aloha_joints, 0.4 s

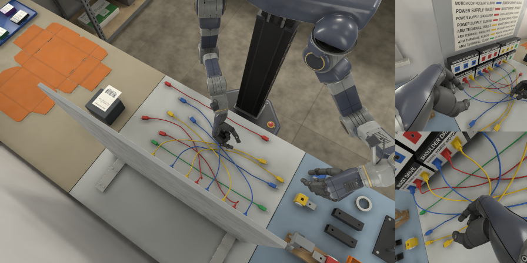R joints -33 0 -5 114 6 -67 104, 386 94 97, 11 91 -39, 70 -35 -63, 12, tips 15 28 124, 15 66 125, 6 43 74, -10 40 66, -21 39 60. L joints 77 53 -37 90 95 -100 -6, 424 356 271, -3 -61 -79, -95 26 -17, 12, tips 14 -28 124, 15 -66 126, 6 -43 74, -10 -40 66, -22 -39 60. Torso joints 530. Base. Camera 739 180 1056, -31 -23 -92, -54 84 -3
[1.346, 0.917, -0.647, 1.569, 1.654, -1.741, -0.099, 0.12, 0.014, -0.028, 0.124, 0.015, -0.066, 0.126, 0.006, -0.043, 0.074, -0.010, -0.040, 0.066, -0.022, -0.039, 0.060, -0.577, -0.007, -0.087, 1.991, 0.106, -1.177, 1.811, 0.13, 0.015, 0.028, 0.124, 0.015, 0.066, 0.125, 0.006, 0.043, 0.074, -0.010, 0.040, 0.066, -0.021, 0.039, 0.060, 0.530, 0.000, 0.000, 0.000]

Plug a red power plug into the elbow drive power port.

[1.346, 0.917, -0.646, 1.569, 1.654, -1.741, -0.098, 0.12, 0.014, -0.027, 0.124, 0.015, -0.066, 0.126, 0.006, -0.043, 0.074, -0.010, -0.040, 0.066, -0.021, -0.039, 0.059, 0.087, -0.033, -0.722, 1.990, 0.098, -1.178, 1.783, 0.12, 0.015, 0.027, 0.124, 0.014, 0.065, 0.125, 0.006, 0.043, 0.074, -0.010, 0.040, 0.065, -0.021, 0.039, 0.060, 0.530, 0.000, 0.000, 0.000]
